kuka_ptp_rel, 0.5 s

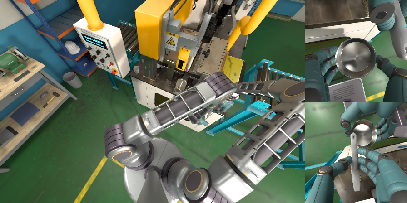R joints 10 55 -2 90 -23 39 -70, 701 -269 99, -8 9 -99, 22 97 7, 16, tips 0 -27 231, 37 16 234, 0 18 234, -37 26 235. L joints -41 81 -16 109 13 -27 102, 608 -193 -23, 44 -21 -87, -22 -97 12, 137, tips 0 85 231, 37 -77 234, 0 -81 234, -37 -67 234. Torso joints 292. Camera 35 26 1125, 41 22 -89, 47 -88 0

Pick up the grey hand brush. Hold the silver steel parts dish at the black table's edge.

R: PTP_REL {A1 1.61, A2 3.02, A3 1.15, A4 -6.93, A5 -0.21, A6 1.82, A7 -2.92}
R: GRIP(1.3)
L: GRIP(122.0)
